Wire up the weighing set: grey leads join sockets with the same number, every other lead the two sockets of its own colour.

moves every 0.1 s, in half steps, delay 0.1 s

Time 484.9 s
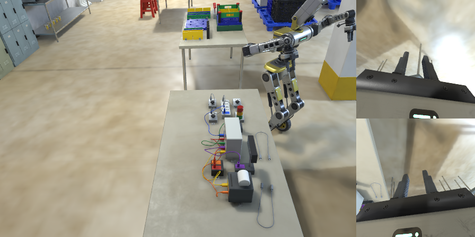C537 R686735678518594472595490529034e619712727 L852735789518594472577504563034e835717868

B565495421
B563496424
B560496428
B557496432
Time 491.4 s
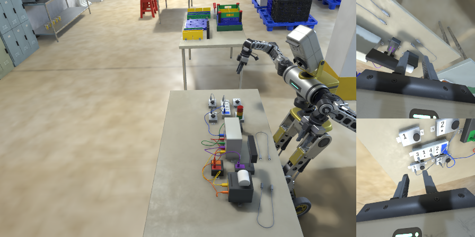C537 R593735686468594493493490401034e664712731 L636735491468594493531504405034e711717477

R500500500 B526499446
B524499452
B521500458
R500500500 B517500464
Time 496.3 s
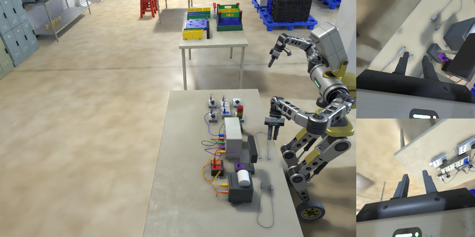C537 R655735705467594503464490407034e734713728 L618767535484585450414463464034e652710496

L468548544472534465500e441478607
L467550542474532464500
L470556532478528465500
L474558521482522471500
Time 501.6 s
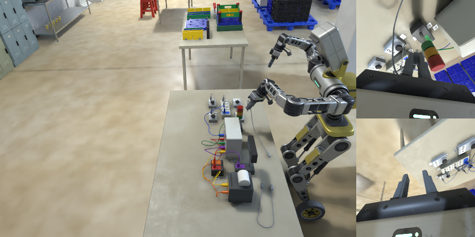C537 R655735705467594503464490407034e734713728 L597761607454588512422467447012e635707531

L490524613546488501500
L492542601540490499500e496556549
L494558582534492499500e501560542
L496570551525496500500e504562525
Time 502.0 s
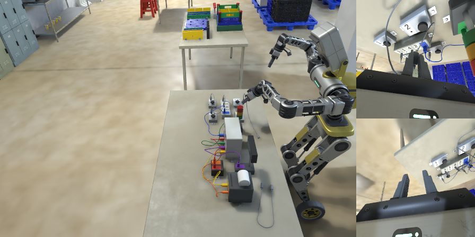C537 R655735705467594503464490407034e734713728 L595766634451578540429491431012e633719542

L498578525515498501500e507558511
L497574508506498500500e508550507
L495564503e508540507
L485546499e506524508
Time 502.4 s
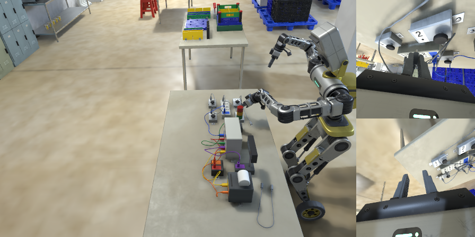C537 R655735705467594503464490407034e734713728 L594782642450572548431500428012e635731546

L479530499e503508505
L479514499e501502504
L483506501
L491502501
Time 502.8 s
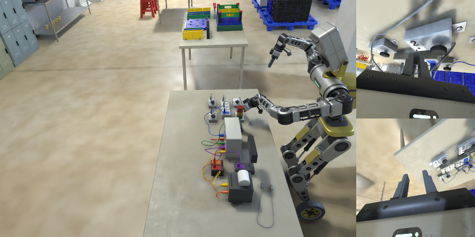C537 R655735705467594503464490407034e734713728 L590789642450572548431500428012e635734547

hold
hold
L500500500
L498504499
L496508499
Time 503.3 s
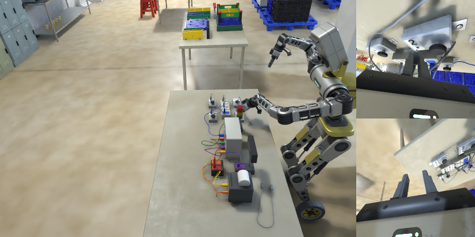C537 R655735705467594503464490407034e734713728 L589789642450572548431500428012e635734548

L498510499
L500510500
L500510500
L500510500
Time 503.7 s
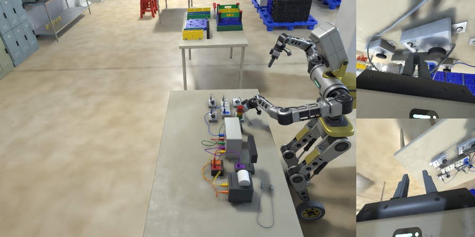C537 R655735705467594503464490407034e734713728 L589791642450572548430500428012e636735548

L500514500
L501516498
L501518498
L501522496
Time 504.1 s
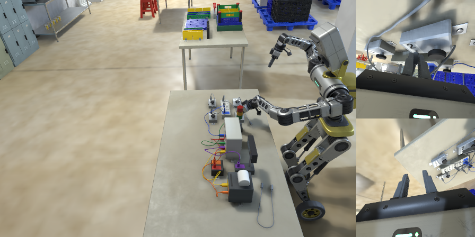C537 R655735705467594503464490407034e734713728 L589792642450572548430500428012e636736548

L501524496
L501528496
L501532496
L504534495
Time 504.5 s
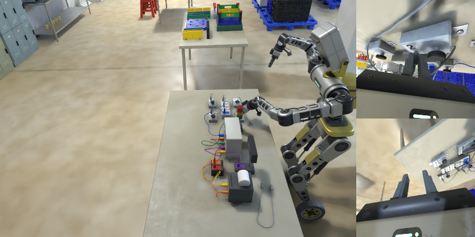C537 R655735705467594503464490407034e734713728 L589792642449571549430500428012e636737548

L504536495
L504534495
L504540493
L504542493
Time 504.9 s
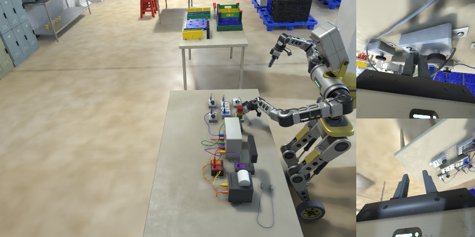C537 R655735705467594503464490407034e734713728 L589793642448570550430500428012e636738548

L504544493
hold
hold
R487510487496504499500 L501520496
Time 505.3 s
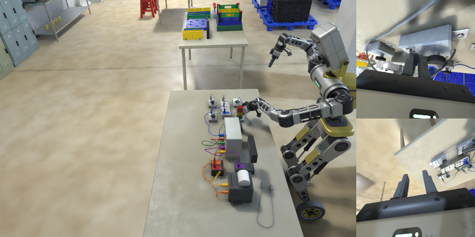C537 R656735705467594503464490407034e734713728 L589794642448569550430500428012e637739547

R477522469490508499500 L500504500
R465536448484516497500 L499500502
R458544431478524495500 L499500502499500497511
R453548421473530493500 L499500502500500500500
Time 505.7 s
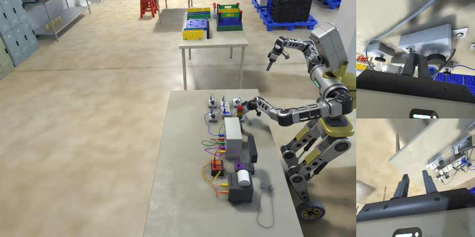C537 R650741696468595498455483412034e729713729 L589794642450572548430500428012e636738549

R451548420469532492500
R452548423467534491500
R454546424468536489500
R456544424466538487500
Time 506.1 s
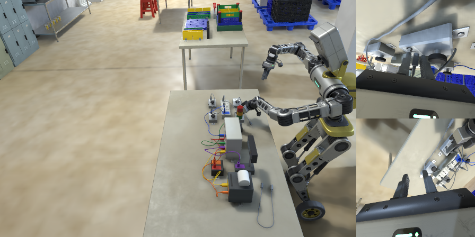C537 R641750682472595485437470428034e713716730 L589794643450572548430500428023e636738549

R457542427465538484500 L501498496
R457544427466538482500 L508484488503500503500e497490478
R457544427469538479500 L518466477506500506500e496484456
R458542425470536477500 L525440462
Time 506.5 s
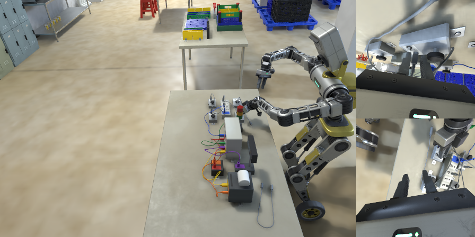C537 R631759666477592469417465457034e699722728 L590793641450571549430500428023e636737547

R457542427470536477500 L528420446500500500511
R455544426472534476500e442528472 L528410434495500496500
R454544424472532476500 L525410424491498495500
R454548422475532475500 L524414415489496494500
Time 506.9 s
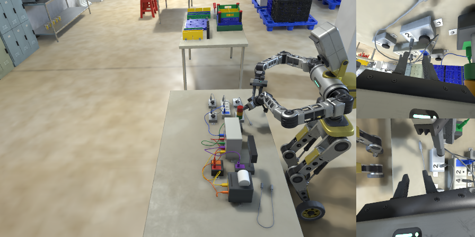C537 R620770647484587453403477492034e685728722 L596774628449571548431499428034e635728533

R458552425477530475500 L522420408489498494500e517436423
R461552432480524479500 L520428401489498494500e527440418
R470552444485518482500 L520434395488496492500e535446421
R482544460489512488500 L522444389486496491500
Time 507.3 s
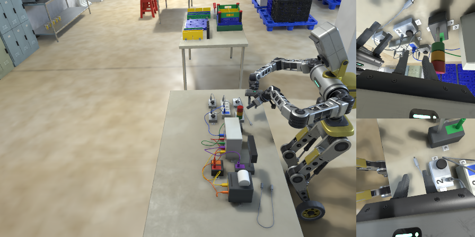C537 R612781632488580442401495514034e673737713 L601758608451576541433496426034e639715517

R491532476 L521450385486496491500
R497516491498502499500 L522458383486496491500
L523468379486496491500
R500500500 L522474377485496493500e571486425
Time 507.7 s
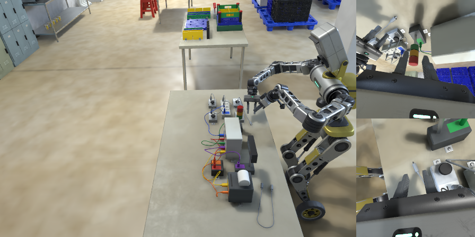C537 R610787627489579439402500518034e670742708 L605748584454583532435493425034e649709499

L523480375484496492500
L523484375484496491500
L523488375486496491500
L523492375486496491500
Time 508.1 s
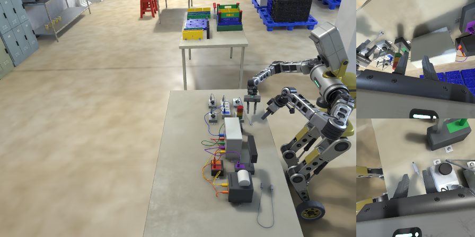C537 R610787627489579439402500518034e670741708 L610744557458588522437489423034e665707484

L523496373486496491500
L523498375488496492500
L523502375487496494500
L523506375487496494500
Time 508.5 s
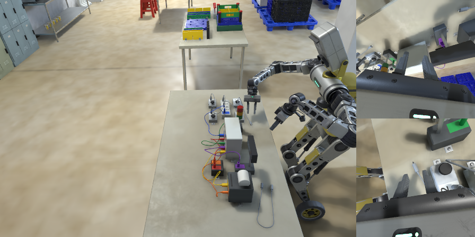C537 R610787627489579439402500518034e670741708 L616743530462592513438485423034e683711474

L522508377489496494500
L520510389491496495500
L517512404493498496500
L513510430495498496500
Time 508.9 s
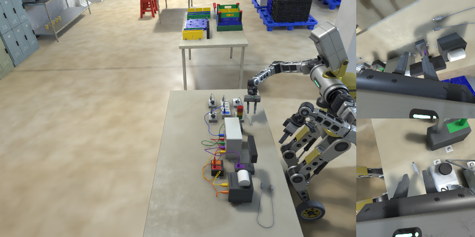C537 R610787627489579439402500518034e670741708 L620745505466594505439482423034e699715471

L509508454
L503506478
hold
L500500500498500499500
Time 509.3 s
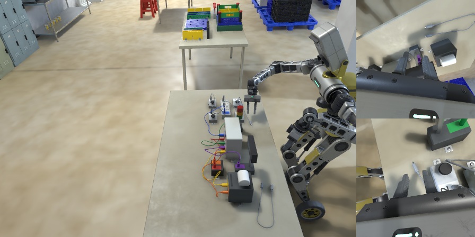C537 R610787627489579439402500518034e670741708 L622747496467594503440482422034e704716470

hold
hold
R496516486500498500500
R493532470500494500500
